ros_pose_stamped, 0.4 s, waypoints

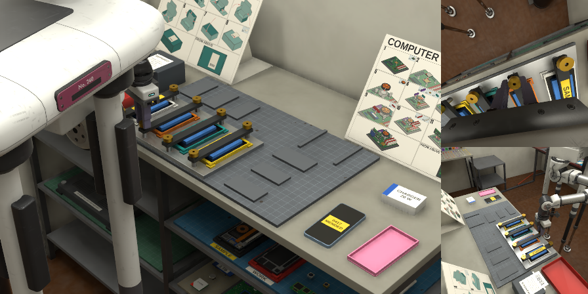R 594 138 921, 0 0 -100, 44 90 0, 25. Base. Camera -774 -891 1929, 73 42 -54, 49 -87 -2
pose: {position: {x: 0.5944, y: 0.1380, z: 0.9212}, orientation: {x: -0.224, y: -0.975, z: -0.002, w: 0.000}}
gripper: {position: 0.0248}
base: {forward: 0.0000, left: 0.0000, turn_left: 0.000}

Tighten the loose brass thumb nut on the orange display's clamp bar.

pose: {position: {x: 0.5944, y: 0.1380, z: 0.9212}, orientation: {x: -0.195, y: -0.981, z: -0.001, w: -0.001}}
gripper: {position: 0.0398}
base: {forward: 0.0002, left: 0.0000, turn_left: 0.000}
